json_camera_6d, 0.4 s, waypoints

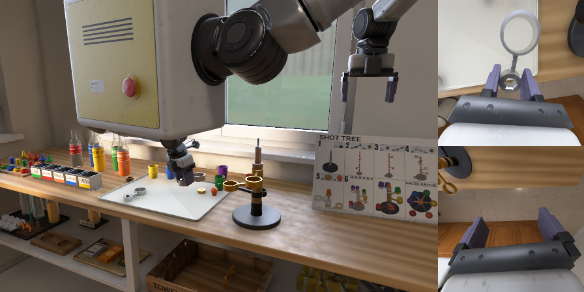R 374 -124 746, 1 97 23, 96 6 -27, 94. L -124 122 1076, 18 90 40, 71 16 -68, 38. Base. Camera 1294, 0 -97 -23
{"right": {"position": [0.374, -0.124, 0.746], "rotation": [0.281, -0.226, 0.933, 0.960, 0.060, -0.274], "gripper": 0.094}, "left": {"position": [-0.124, 0.122, 1.076], "rotation": [0.677, -0.412, 0.610, 0.713, 0.162, -0.682], "gripper": 0.038}, "base": [0.000, 0.000, 0.000]}

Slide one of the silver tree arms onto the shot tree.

{"right": {"position": [0.375, -0.124, 0.746], "rotation": [0.281, -0.226, 0.933, 0.960, 0.061, -0.274], "gripper": 0.094}, "left": {"position": [-0.060, 0.020, 1.047], "rotation": [0.924, -0.318, 0.215, 0.294, 0.224, -0.929], "gripper": 0.035}, "base": [0.000, 0.000, -0.001]}
